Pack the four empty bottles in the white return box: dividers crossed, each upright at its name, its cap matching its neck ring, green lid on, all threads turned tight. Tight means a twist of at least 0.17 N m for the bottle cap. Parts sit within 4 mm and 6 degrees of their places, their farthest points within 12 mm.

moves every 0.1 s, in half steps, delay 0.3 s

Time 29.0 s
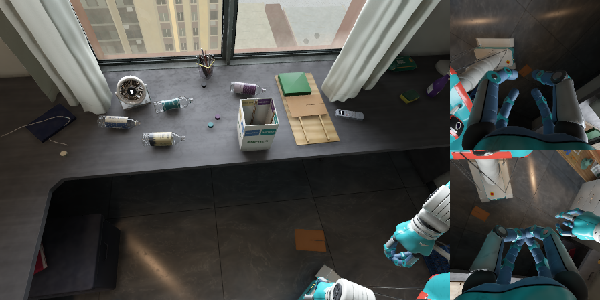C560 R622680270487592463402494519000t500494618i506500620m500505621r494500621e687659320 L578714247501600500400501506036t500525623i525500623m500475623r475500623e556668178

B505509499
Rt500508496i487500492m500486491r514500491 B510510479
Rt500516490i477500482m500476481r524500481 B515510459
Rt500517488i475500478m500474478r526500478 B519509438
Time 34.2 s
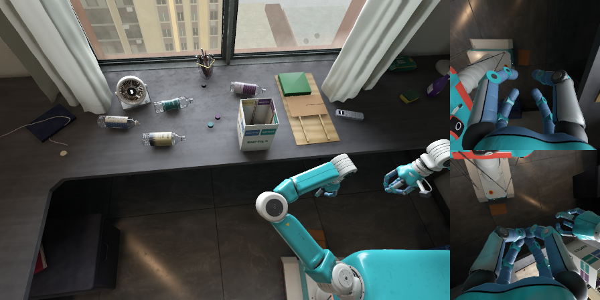C560 R659717334466592480440496580000t500495619i507500619m500505619r494500620e740703334 L611750345501600499430502571036t500525623i525500623m500475623r475500623e547708315

R499532497e500540509 L501532498e498538508
R499530497m500499500e500538509 L500530500e501536507
R501532498t500505497i492500495m500492495r509500495e500542509 L500532500e500540509
R501536498t500513492i481500486m500481486r520500486e500548512 L499536497e499546511
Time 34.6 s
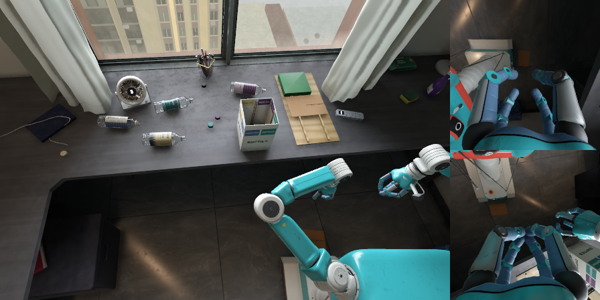C560 R659725334466592480440496580003t500492621i509500621m500507621r491500621e739712336 L611758345501600499430502571036t500525623i525500623m500475623r475500623e546718316

R500534500t500518488i475500479m500475479r526500478e500542512 L499532497e498542508
R499530497t500516489i477500481m500477480r524500479e500538509 L499530497e501536507
R499534497t500509493i485500489m500485488r517500487e499544511 L501536498e499544511
R500534500t500503498i493500497m500493496r508500496e498544512 L500536500e501544510
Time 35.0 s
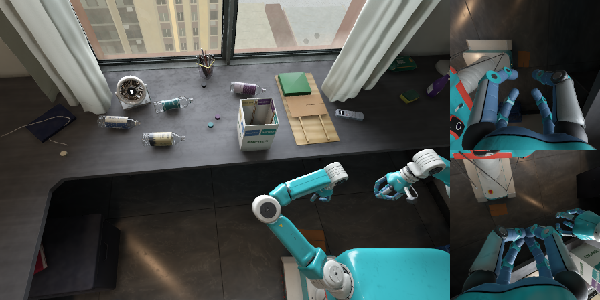C560 R659733334466592480440496580000t500494619i507500619m500505619r493500620e739721338 L611766346501600499430502571036t500525623i525500623m500475623r475500623e546726318

R500538500t500496501i502500502m500502501r499500501e499548513 L500536500e499546511
R501534498e499544513 L499532497e500544509
R499536497499500502500t500498501m500500501e498546512 L501536498e499546511
R499538497e497550514 L501540498e499550513
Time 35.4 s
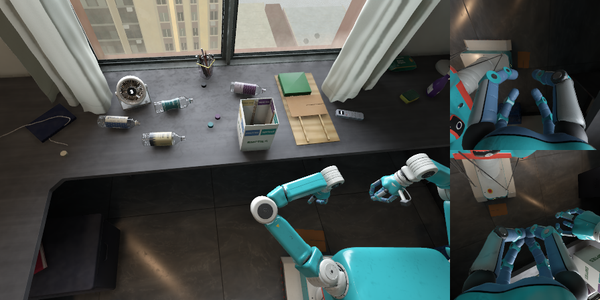C560 R659741334466592480440496580000t500494619i507500620m500506619r493500620e738730340 L611774346501600499430502571036t500525623i525500623m500475623r475500623e545735320

R500540500t500506498i492500495m500492496r509500495e497550514 L501540498e499550513
R499538497t500514492i481500486m500481486r520500486e495548513 L499538497e498550512
R499540497t500518488i475500479m500475478r526500478e496550516 L499540497e498552512
R501540498t500513491i481500485m500480484r521500484e496548516 L499540497e499550513
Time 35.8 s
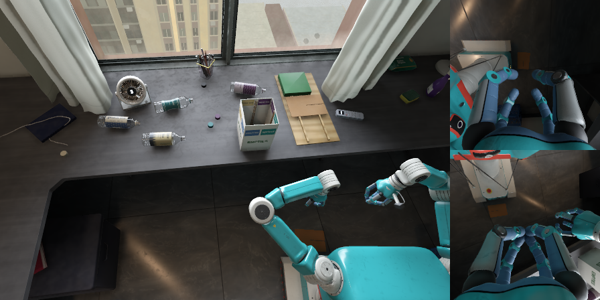C560 R659750334466592479440496580003t500491621i509500621m500507621r491500621e738740343 L611783346501600499430502571036t500525623i525500623m500475623r475500623e545746322

R501536498t500506496i490500493m500489493r512500492e497544514 L501536498e499546513
R499530497t500499500i499500500m500498500r503500499e495538513 L501530498e500540512
R499536497t500497501i502500502m500501501r500500501e494546515 L501536498e499546513
R501540498m500501501e493550517 L498540499e498552515
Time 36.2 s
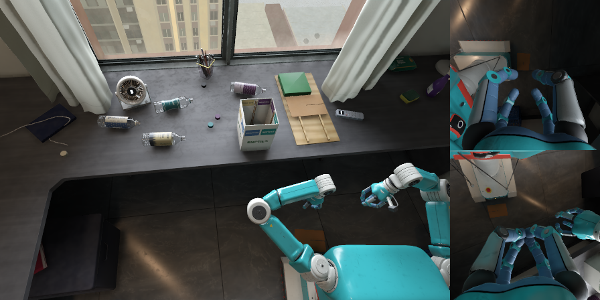C560 R659759334466592479440496580000t500495619i507500619m500505619r494500620e737751346 L611792345501600499430501571036t500525623i525500623m500475623r475500623e544757325

R499536497e494544515 L498536499e498548515
R500530496t500505497i492500495m500492495r509500494e495538513 L499530497e499542513
R499532497t500513492i481500486m500481486r520500485e492542514 L501532498e501544514
R501532498t500518488i475500479m500475479r526500478e489544515 L501530498e501546519
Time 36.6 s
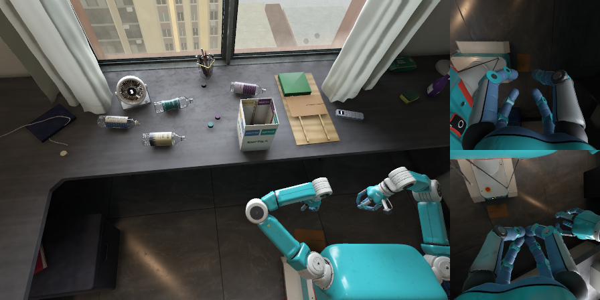C560 R659767334466592479440496580003t500491621i509500621m500507621r491500622e736760350 L611801346501600499430501571036t500525623i525500623m500475623r475500623e544767328

R500524496503500499500t500510493i484500488m500484487r518500487e490536513 L499524497e502544517
R500516496t500503498i493500496m500493496r508500495e493524508 L499516497e501532514
R499510497t500497502i502500502m500501502r500500501e494518506 L499510497e502522508
R500504496r500500501e498512503 L502504497e503512506
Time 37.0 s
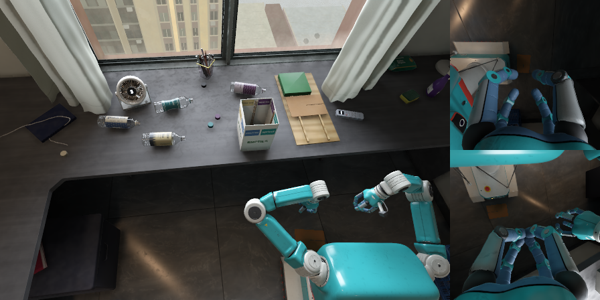C560 R660775334466592479440496580000t500495619i507500619m500505619r494500620e734769352 L611808345501600499430501571036t500525623i525500623m500475623r475500623e544777331

Rt500498501 Le501506503
Ri499500500m500499499
Rt500506496i489500494m500489493r512500493
Rt500515490i479500484m500479483r522500483
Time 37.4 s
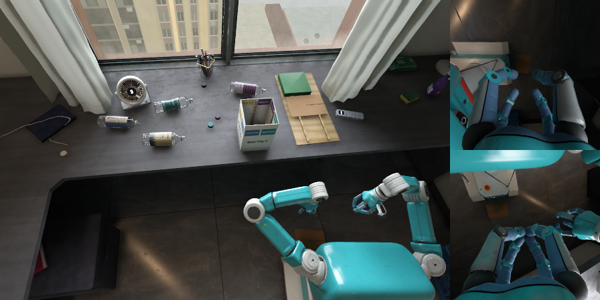C560 R659777333466592480440495580002t500492621i509500621m500507621r491500622e733773354 L611810345501600499430501571036t500525623i525500623m500475623r475500623e544782333

Rt500516489i477500481m500477481r524500480
R499498497t500508496i487500491m500487491r514500490 L501498498502500501500
Rt500501500i497500499m500496498r505500498
Rt500497502i502500502m500501502r500500501
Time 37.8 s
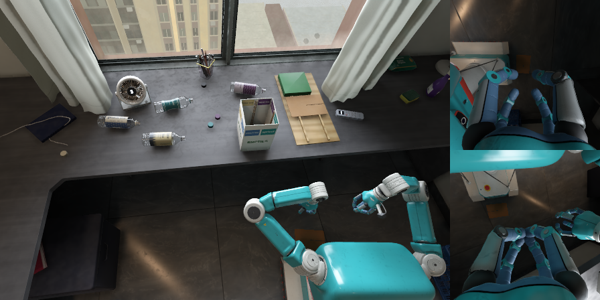C560 R659777333466592480440495580000t500494619i507500619m500505619r494500620e733773354 L611810345501600499430501571036t500525623i525500623m500475623r475500623e544782333

Rt500498501i501500501m500501501 L498498499
hold
hold
Ri499500500r501500499
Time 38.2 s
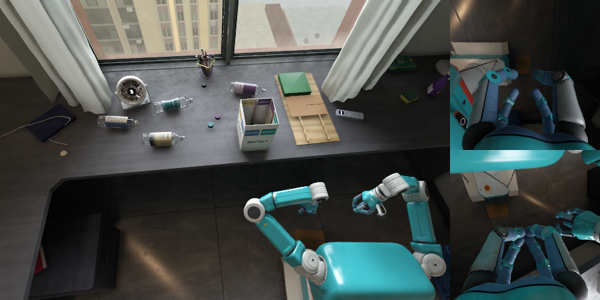C560 R659777333466592480440495580002t500492621i509500621m500507621r492500622e733773354 L611810345500600500430500571036t500525623i525500623m500475623r475500623e544782333

Rt500491504i513500506m500510505r488500505
Rt500471508i544500509m500533509r456500509
Rt500452506i573500495m500557505r432500499
Rt500450499i572500482m500554499r425500481
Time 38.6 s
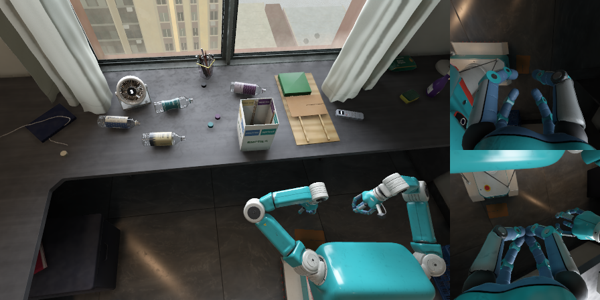C560 R659777333466592480440495580003t500491621i510500622m500508621r491500622e733773354 L611810345500600500430500571036t500525623i525500623m500475623r475500623e544782333

Rt500463495i548500480r449500478
Rt500479495m500521494
Rt500491497i510500492m500510496
Rt500496499i506500495r494500495
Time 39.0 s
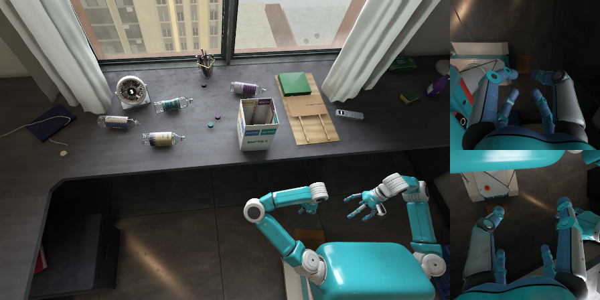C560 R659777333466592480440495580106t500441627i579500621m500560628r422500622e733773354 L611810345500600500430501571036t500525623i525500623m500475623r475500623e544782333

R502500501502500501500t500504499m500496499 L503498499
R508506511503496499500t500512499m500488499e518502501 L508502507499500497500
R518520521505492498500e533496498 L517512514e508504511
R527550529508486498500t500510499m500491499e555508501 L529532521500500496500e512508516
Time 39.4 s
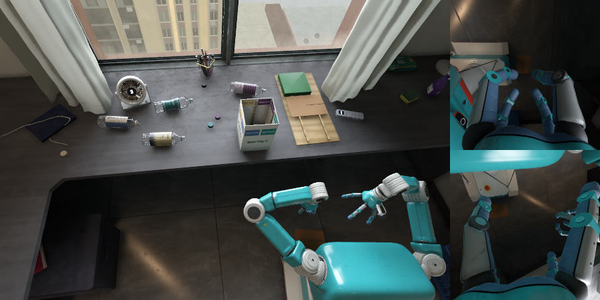C560 R659777333466592480440495580126t500427623i595500609m500574624r404500609e733773354 L611810345500600500430501571036t500525623i525500623m500475623r475500623e544782333

R534578533510482499500t500507500m500489500e558536507 L537552523500502496500e515518522
R534596529511480497500t500506500i499500501m500488500r501500501 L540570518501502494500
R535606520511482497500t500505500m500488500 L541582509501500494500
R530610512510482499500t500505500m500488500 L539588504501500494500
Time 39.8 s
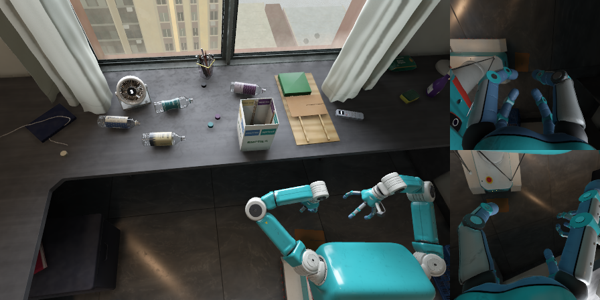C560 R664785338468593482434492575106t500441623i597500608m500560623r403500608e740773354 L616815349503600499430503572036t500525623i525500623m500475623r475500623e546783335

R529612509510482499500t500506500m500488496 L537590500501502494500
R526610508511484497500t500507500m500488493 L533592498499500493500
R527610506509484496500t500508500m500487489 L532592495
R526610503506484497500t500508498m500489491 L531592494500500496500
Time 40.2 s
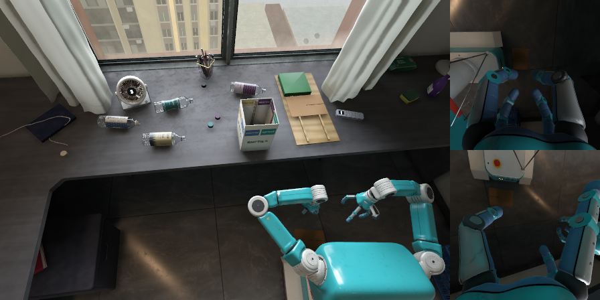C560 R671809343472595485424487564086t500447623i596500609m500546623r404500608e750788356 L625834351507600499431506572036t500525623i525500623m500475623r475500623e550791341

R526612503508486498500t500508496m500496495 L529590493501502494500
R522612501508486498500t500510493m500497498 L527590492501502494500
R523612499506484497500t500513490 L527592492500500496500
R523612499506486497500t500511496m500494497r501500501 L525594491500500496500
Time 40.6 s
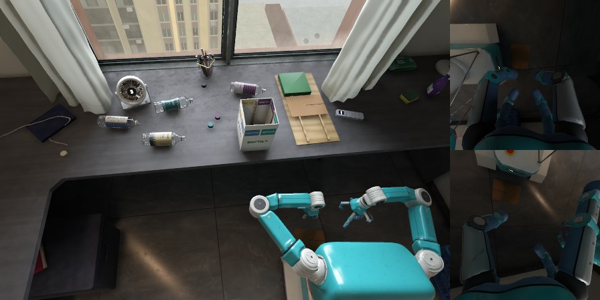C560 R677834345475596488417485554061t500457622i596500609m500531612r404500609e758803355 L632855350511599499432509572036t500525623i525500623m500475623r475500623e554804344

R522612498508486498500t500499500m500499500r500500499 L526594490502500497500
R520612497506486497500t500499499 L525592489502500497500
R520612497506486497500t500500496 L524592490500500496500
R521612496506488497500t500503496r498500498 L522592489501502494500
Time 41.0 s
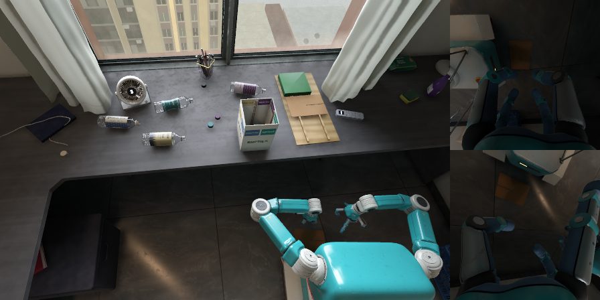C560 R682859345478597491411484543044t500471614i596500609m500527610r404500609e764818351 L638875348515599498432511573036t500525623i525500623m500475623r475500623e557819344

R521612496506488497500t500504499i499500501m500493497r498500498 L523594488
R518612496506486497500t500508498i497500503m500485493r501500500 L522594489500500496500e523554483
R518614496506486497500t500500501i500500499m500498499r497500497 L522594489500500496500e524550481
R519612495506488497500t500498500i501500499m500506502r498500498 L520592488e524550477
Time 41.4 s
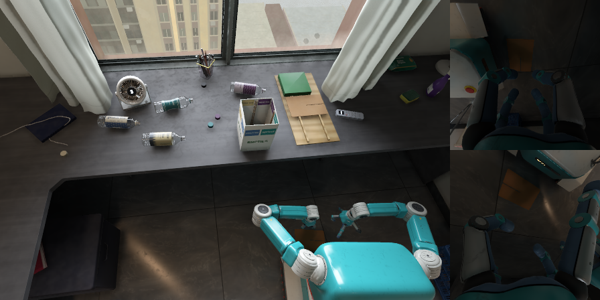C560 R686884345481598494407484534045t500470611i596500609m500528611r407500611e768830345 L643896346519598499433514573036t500525623i525500623m500475623r475500623e561833341

R519612495506488497500r495500495 L519592487502500497500e527552476
R516614495505488498500t500499500 L519594487500500496500e527550476
R516612495504490497500 L519594487500500496500e531548474
R517612494505490496500 L518592489502502497500e534546473
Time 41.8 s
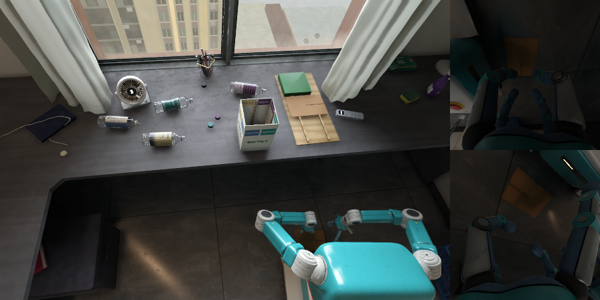C560 R690910344484599496404486523040t500472611i595500609m500525610r409500613e769841338 L648917344521598499434515573036t500525623i525500623m500475623r475500623e567844337

R516612493505488496500 L515592490e536546472
R514614492504488497500 L513594489499500497500e542544471
R513610493505490498500 L513592489500500496500e544540470
R513606493505492498500 L513584489e545536473
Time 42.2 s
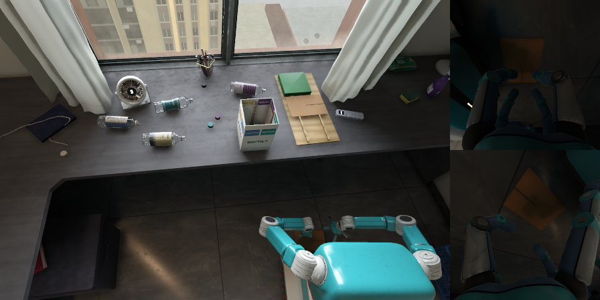C560 R694936343487599498402487515044t500471611i596500608m500528611r408500612e766851333 L652938342524597499435517574036t500525623i525500623m500475623r475500623e574855331

R510596494504492497500 L509572492e546530475
R509570496 L505550496e535520483
R505540498501498498500 L502528497501500498500
R504518497 L502512497
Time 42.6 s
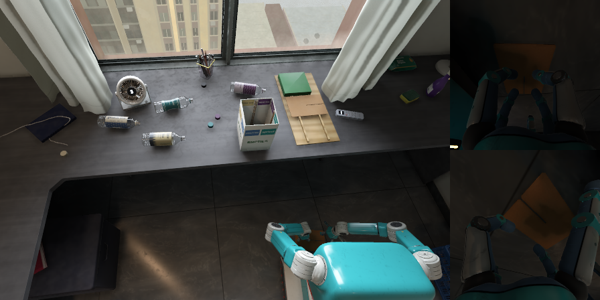C560 R697960342489599500401489507044t500471611i596500608m500529611r408500612e759860326 L655958339526597498435519574036t500525623i525500623m500475623r475500623e583864325

hold
hold
hold
hold
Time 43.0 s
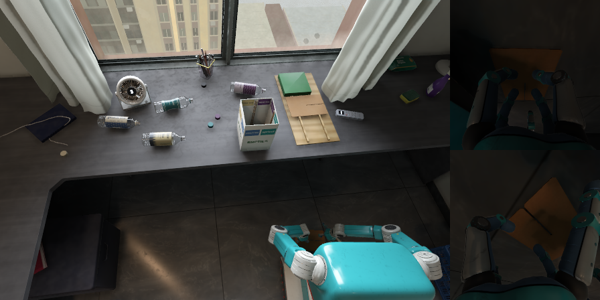C560 R698968341490599501401490505044t500471611i596500608m500529611r408500612e752865323 L656964339526596498436519574036t500525623i525500623m500475623r475500623e588867322

hold
L501496503
hold
hold
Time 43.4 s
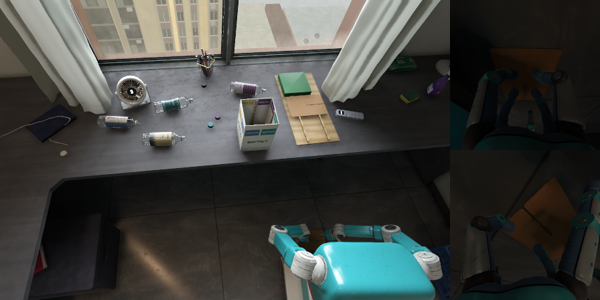C560 R698968341490599501401490505044t500471611i596500608m500529611r408500612e752865323 L656964339526596498435519574036t500525623i525500623m500475623r475500623e588867322

R500498500 L500498500
R500502500 L500502500
R498508499501500503500 L502510501
R501520498498502503500 L502522501
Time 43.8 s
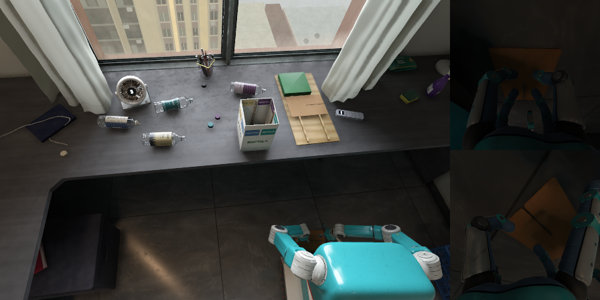C560 R698968341490599501401490505044t500471611i596500608m500529611r408500612e752865323 L656964339526596498435519574036t500525623i525500623m500475623r475500623e589867323

R504528497498502503500 L501530498
R502532497498502503500 L501534498
R501530498498502503500 L502534501
R501522498 L502524501
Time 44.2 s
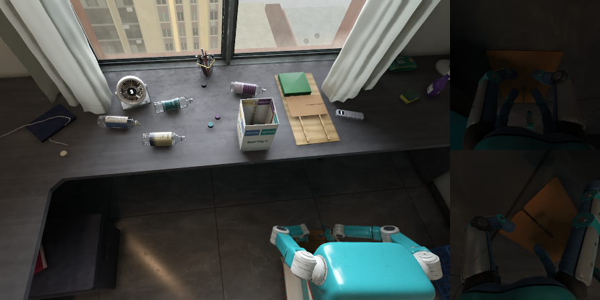C560 R698972341488599500401488506044t500471611i596500608m500529611r408500612e751866322 L656968340526596498435519574036t500525623i525500623m500475623r475500623e591868322

R503512499502502501500 L501514498
R500504500
hold
hold
